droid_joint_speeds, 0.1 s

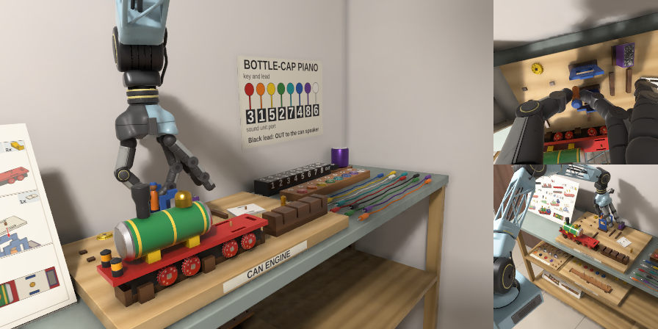R joints -32 64 -39 70 41 58 87, 878 177 110, 1 0 -100, -14 -99 0, 9, tips 0 -17 175, 30 110 169, 0 15 177, -30 111 167. Torso joints 595. Camera 229 402 280, 80 -57 -19, -59 -81 -6

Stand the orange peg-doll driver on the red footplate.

[-0.14, -0.20, -0.11, 0.15, -0.02, 0.10, 0.02, 1.00, 0.000, 0.000, 0.000, 0.000, -0.022, 0.011, 0.000, 0.000, 0.000, 0.000, -0.023, 0.017, -0.006]
